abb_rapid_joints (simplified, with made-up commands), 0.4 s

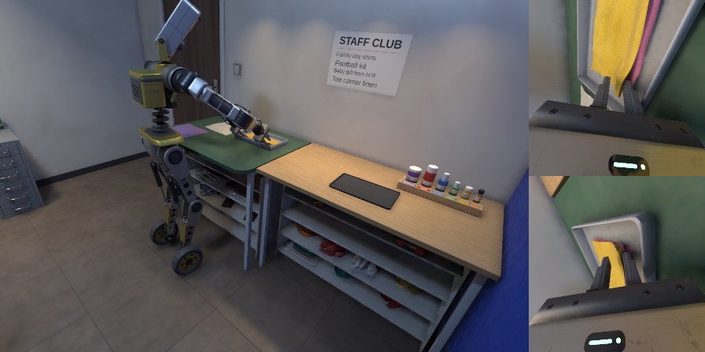R joints 47 49 -75 91 22 -40 -31, 562 -246 841, 70 9 -71, -70 -9 -70, 24. L joints 71 -3 -114 71 -151 70 19, 534 -41 840, 70 9 -71, -70 -10 -71, 24. Torso joints 473. Base. Camera -572 -1420 1451, 61 64 -47, 74 -67 6
T_ROB_R: MoveAbsJ [46.6,49.2,-75.1,91.1,22.1,-40.2,-31.3], v10, fine, tool0;
T_ROB_R: g_MoveTo 23.5;
T_ROB_L: MoveAbsJ [71.1,-3.1,-114.0,70.7,-150.9,70.0,19.0], v10, fine, tool0;
T_ROB_L: g_MoveTo 24.5;
Set_torso [472.5];
Set_base [0.0,0.0,0.0];

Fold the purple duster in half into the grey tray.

T_ROB_R: MoveAbsJ [46.3,52.3,-74.5,96.3,22.0,-42.4,-30.3], v60, fine, tool0;
T_ROB_L: MoveAbsJ [72.7,-2.0,-113.4,76.1,-150.4,73.8,20.3], v60, fine, tool0;
